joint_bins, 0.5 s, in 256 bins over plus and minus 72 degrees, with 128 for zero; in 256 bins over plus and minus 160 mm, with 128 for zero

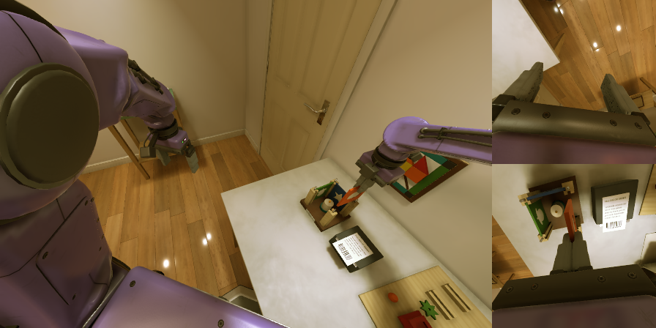R joints 145 25 22 96 -17 -72 -82, 530 -242 269, 0 0 -100, -79 -61 0, 5. L joints 170 -19 -24 121 44 -70 -16, 401 331 329, 0 0 -100, 0 100 0, 94. Torso joints 799. Base. Camera 126 24 714, 64 20 -74, 30 -95 0

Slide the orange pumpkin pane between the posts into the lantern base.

120 128 127 128 121 137 123 0 128 128 128 128 128 128 128 255 128 128 128 128
